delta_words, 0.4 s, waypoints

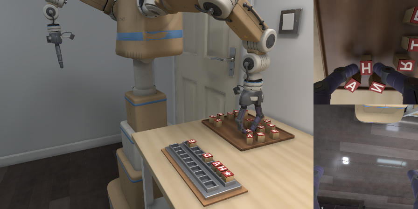R -487 144 1110, 0 100 0, 42 0 -91, 126, tips 0 -74 146, 0 74 147. L 310 355 716, 0 100 0, 92 0 39, 22, tips 0 20 146, 0 -19 146. Base. Camera 395, -2 33 94, 100 5 0

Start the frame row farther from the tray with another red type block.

R right 0 tipaway 0 L down 7 away 1 tipaway 0 close 22t500491497i500511497
